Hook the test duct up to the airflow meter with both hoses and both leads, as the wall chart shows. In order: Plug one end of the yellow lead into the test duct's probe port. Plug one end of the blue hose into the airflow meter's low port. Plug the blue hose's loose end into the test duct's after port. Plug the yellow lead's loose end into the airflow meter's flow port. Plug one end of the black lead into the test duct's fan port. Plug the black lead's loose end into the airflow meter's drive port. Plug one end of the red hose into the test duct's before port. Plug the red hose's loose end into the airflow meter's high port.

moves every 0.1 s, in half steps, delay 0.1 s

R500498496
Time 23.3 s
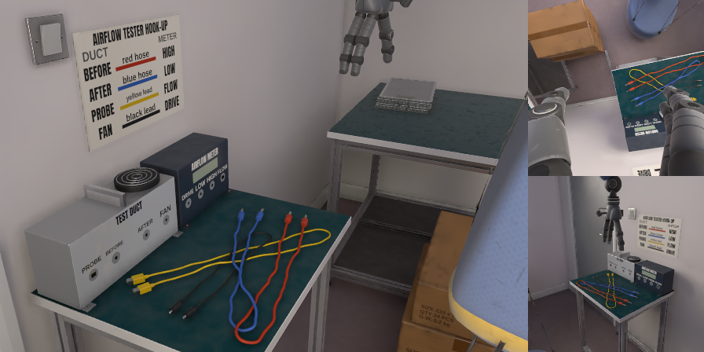C525 R563557548499600500436499424152t500408677i515590678m485590678e669436545

hold
R501496498
R503496499
R504496500
R504494500502502501500
R505494503501504503500
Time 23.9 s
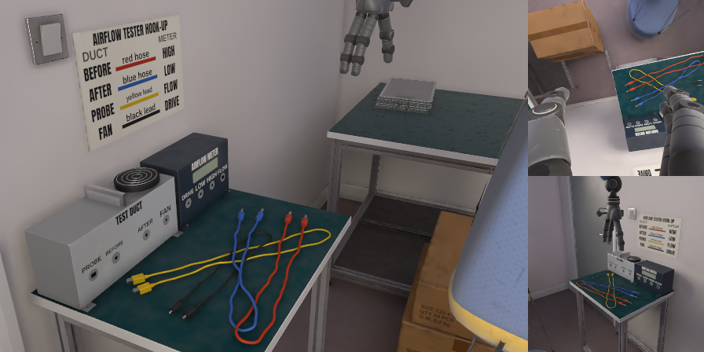C525 R564557549499600500436499424152t500408677i515590678m485590678e669436545

R507494504
R509496504499502502500
R508494506499502502500e516504499
R512494508501504503500e518502495
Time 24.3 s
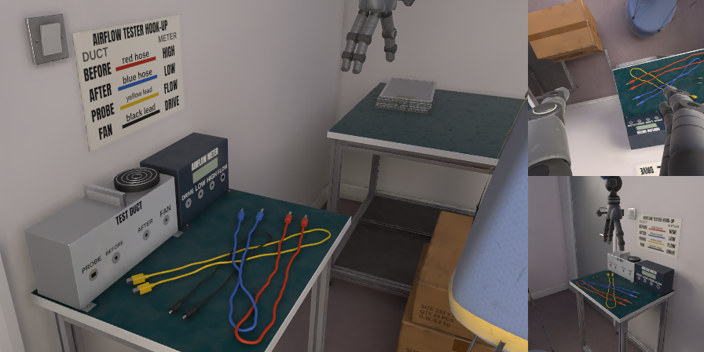C525 R565556550498600500434498425152t500408677i515590678m485590678e673438545

R512494508501504503500
R513494509501504503500
R515494510499506502500
R516494512498506504500e528512498
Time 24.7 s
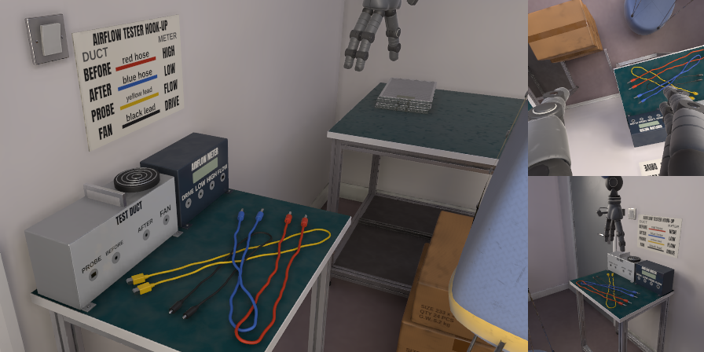C525 R568555553495600500432497427152t500408677i515590678m485590678e677438544

R516492512500506504500e530510497
R517492511500506504500e531514500
R519494511500506504500e533516501
R520496514500506504500e534518499
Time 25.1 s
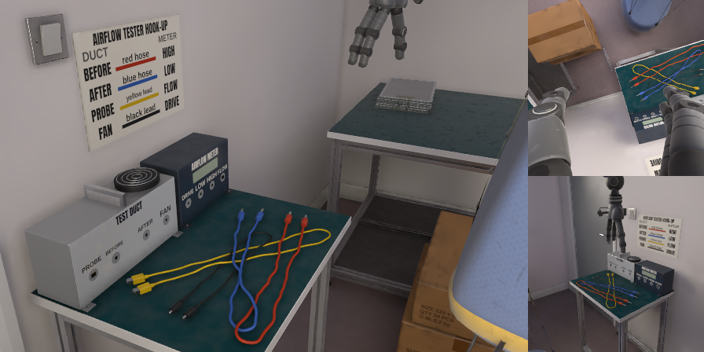C525 R571555556493600499429494430152t500408677i515590678m485590678e684440543

R520496514500506504500e534518499
R520496514498506504500e536520500
R522496513498506504500e538522499
R522496513499506506500e541524498
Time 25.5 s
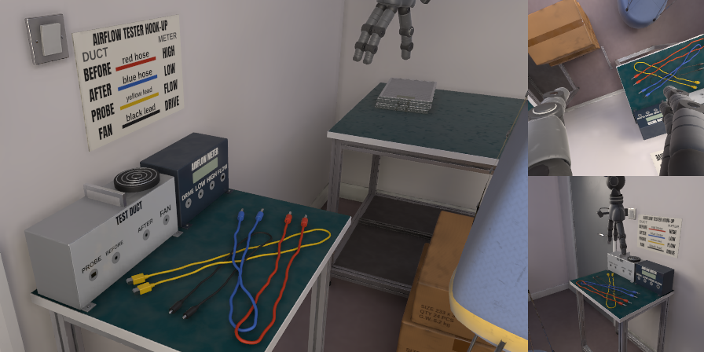C525 R575554559489599499426491433152t500408677i515590678m485590678e691443543

R522498513499508506500e541526498
R522500513497508505500e538528501
R522502513497508505500e540530500
R522502513497506505500e541530498
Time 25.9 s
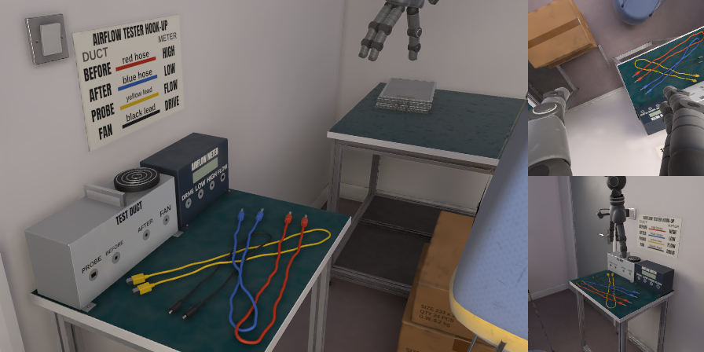C525 R581554564484599497423486438152t500408677i515590678m485590678e700448542

R522502511496506507500e543534499
R522504511496508507500e543536499
R522506511496508507500e540538500
R520508510496506507500e540542500
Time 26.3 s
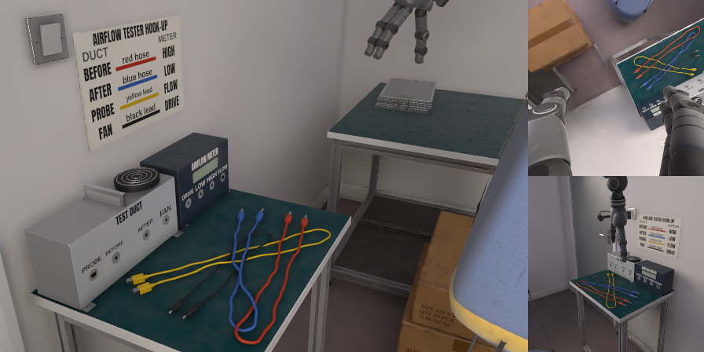C525 R585556567478598495421480443152t500408677i515590678m485590678e709455541

R518510509496506507500e539544501
R516512508496506507500e537546502
R514512507496506507500e537548502
R513514504496506509500e535552501
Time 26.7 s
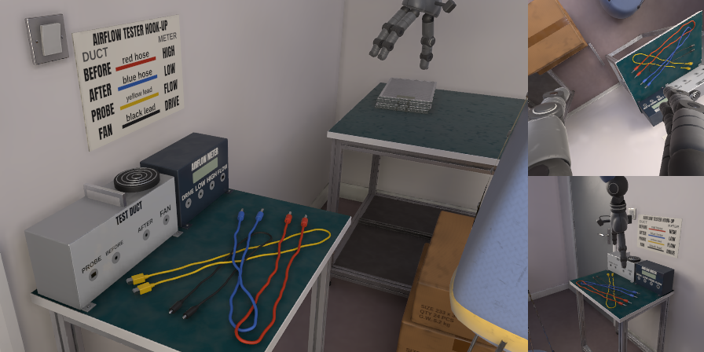C525 R589559570472596493419473447152t500408677i515590678m485590678e717463541

R512514503494506508500e535552501
R507516504494506508500e531554504
R504518502496504509500e527554504
R502520501496504509500
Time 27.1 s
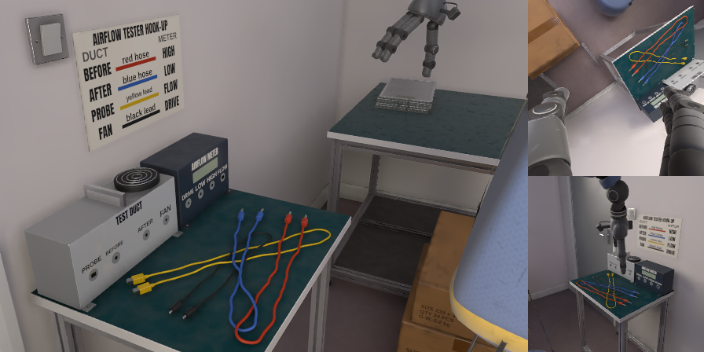C525 R592562572466593490419465452152t500408677i515590678m485590678e724474541

R499520497494504508500
R495522496493502510500
R494522495493502510500e519564507
R489522495494502508500e513564511
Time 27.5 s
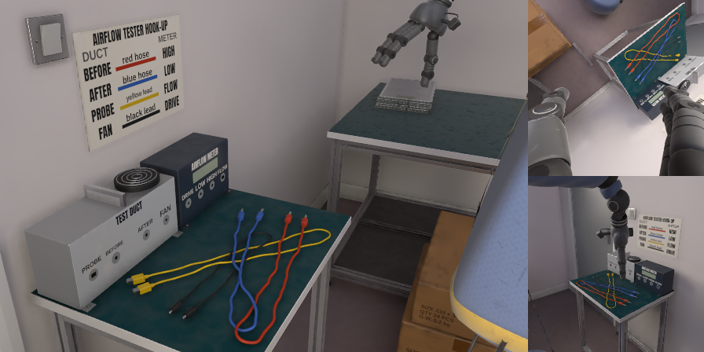C525 R591568572459590487421457456152t500408677i515590678m485590678e729486542

R484524492494500508500e507562512
R480524490493500510500e506560510
R477522489493500510500e504560511
R473522487493498510500e498558513
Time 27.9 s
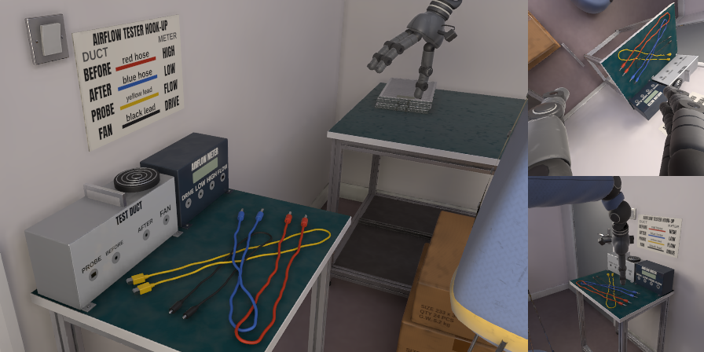C525 R588573571452586482424450459152t500408677i515590678m485590678e731499544

R471522486494498508500e493558514
R468522484494498508500e488556514
R462520482492498507500e489548517
R459520480491496509500e480548517
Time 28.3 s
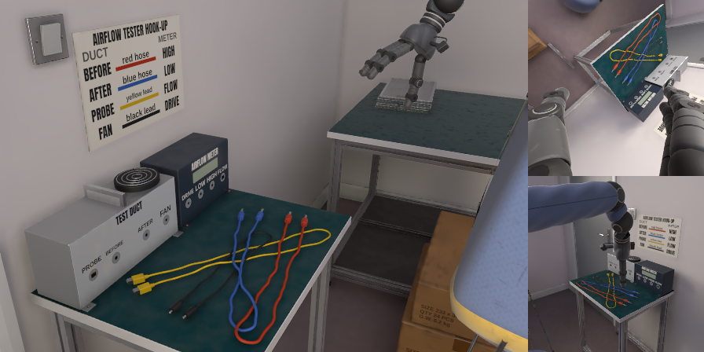C525 R582579568447582477428442461152t500408677i515590678m485590678e729514548

R455520478493496510500
R451516476494496508500
R449516473492494507500e469552523
R444514473492494507500e464548524
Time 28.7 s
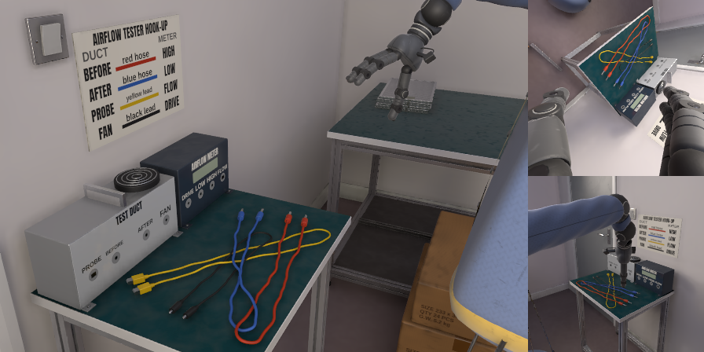C525 R572583564443577471433436463152t500408677i515590678m485590678e724526553

R441512471492494507500e458544526
R438510467490492506500e455542525
R434508466490492506500e449540526
R433506465493492505500e445538526
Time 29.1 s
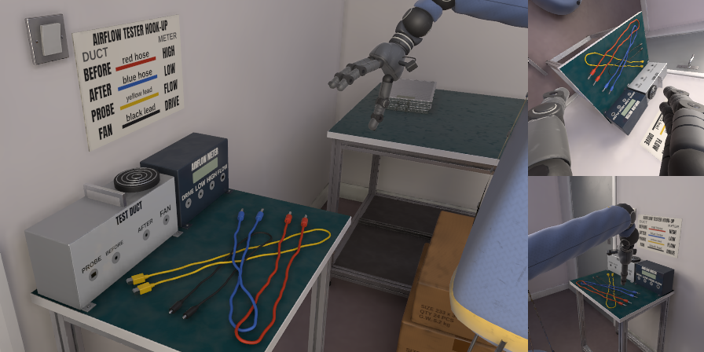C525 R559587558441571462439430464152t500408677i515590678m485590678e714537559

R431502464493490505500e438538527
R428500460493490505500e433534527
R428498456492490503500e429528527
R428496456495490502500e427522527
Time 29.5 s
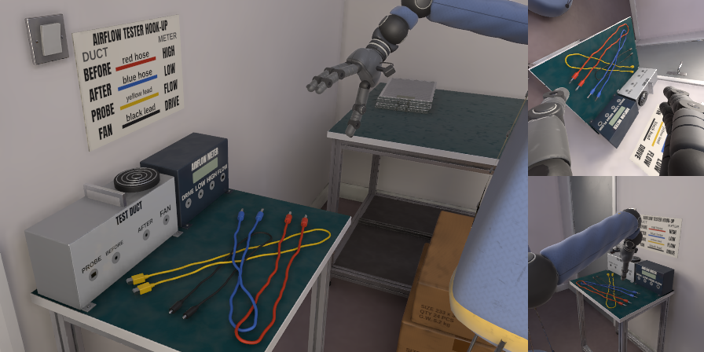C525 R543588550442567453444426464152t500408677i515590678m485590678e699545565

R429494454495488502500e426518524
R431492451495488502500e424512523
R431490451497488501500e421510521
R432490449497488501500e419504520
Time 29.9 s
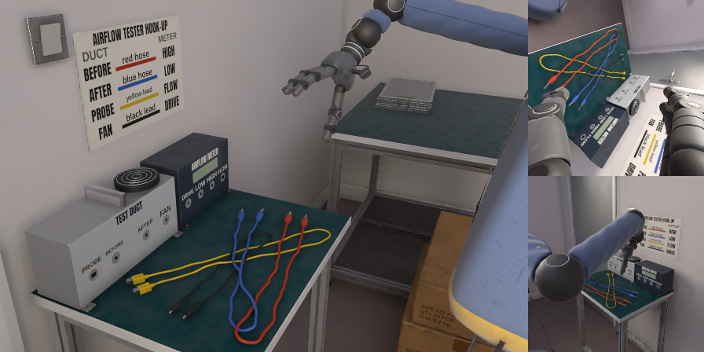C525 R529588542445564446447424463152t500408677i515590678m485590678e682549571

R434488448500488500500e420496519
R437486447501488498500e418488518
R440486444501486498500e417486515
R444488446503486499500e420482512
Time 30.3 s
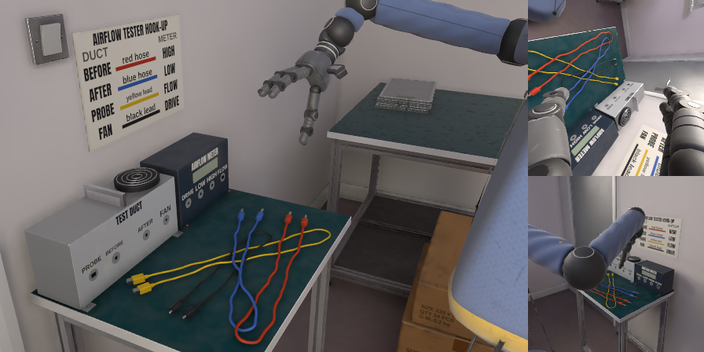C525 R515586531451563440451423459152t500408677i515590678m485590678e663548576

R448488448504488497500e424476510
R451488449504490495500e425472508
R458490450506490496500e430468506
R461492452509488495500e429464503
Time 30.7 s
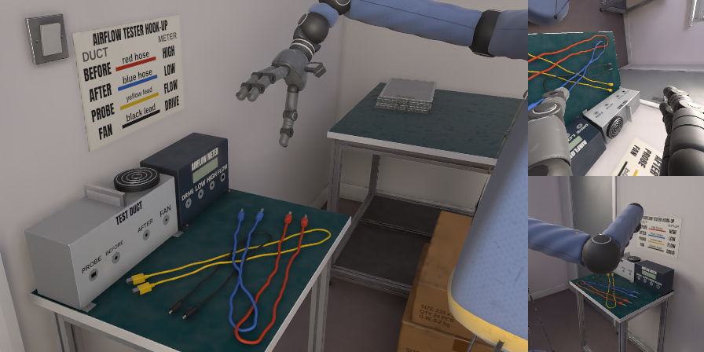C525 R501584519459566437454425452152t500408677i515590678m485590678e645543578

R464492456509488495500e433462501
R467494457509490495500e435458501
R472496462510492494500e441456498
R476496464510492494500e441456498
